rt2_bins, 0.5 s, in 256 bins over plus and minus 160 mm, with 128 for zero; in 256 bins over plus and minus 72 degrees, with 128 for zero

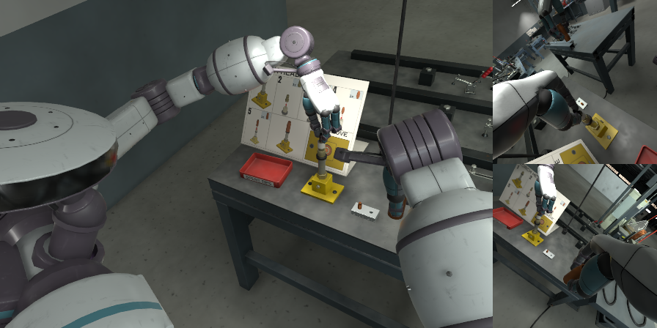R 664 -224 300, 0 0 -100, 90 44 0, 19, tips 22 38 153, 30 81 155, 6 75 155. L 792 110 219, 0 -1 -100, 10 100 -1, 0, tips 21 -44 153, 24 -72 155, 9 -55 93. Camera 199 -498 849, 38 67 -64, 80 -59 -14

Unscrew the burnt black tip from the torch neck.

0 128 128 128 128 128 128 246 128 128 128 128 128 128 128 128 128 127 128 128 129 128 186 254 130 116 123 130 143 123 129 128 124
